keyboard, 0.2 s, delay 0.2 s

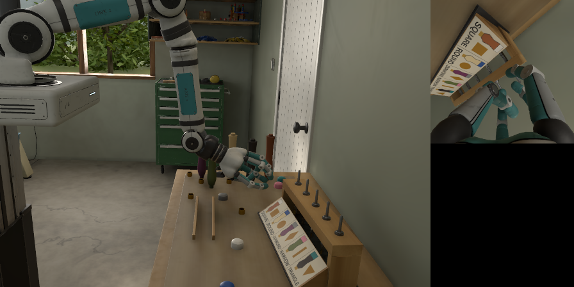R 166 419 1079, 88 47 -7, 47 -88 -6, 38, tips 0 28 101, 23 -8 147, 16 22 146, -16 22 146, -23 -7 146. Base. Camera 1418, 1 27 96, 100 -3 0

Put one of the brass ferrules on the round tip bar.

> a20 f27 w14 e1 j5 x1
